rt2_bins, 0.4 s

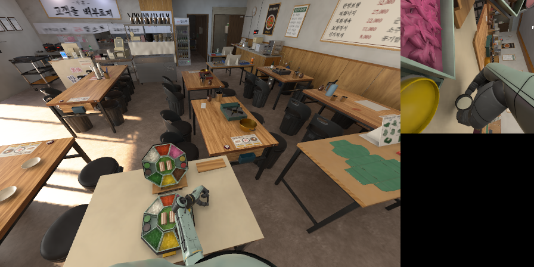R 451 270 829, 38 -59 -71, 84 54 0, 23, tips 20 26 148, 20 84 150, 8 52 82, -14 49 73. Base. Head 38 40. Camera 97 52 1764, 60 47 -64, 61 -79 0

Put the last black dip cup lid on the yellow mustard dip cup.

0 128 128 138 129 129 128 236 128 128 128 128 128 128 128 129 126 128 129 127 128 128 128 128 128
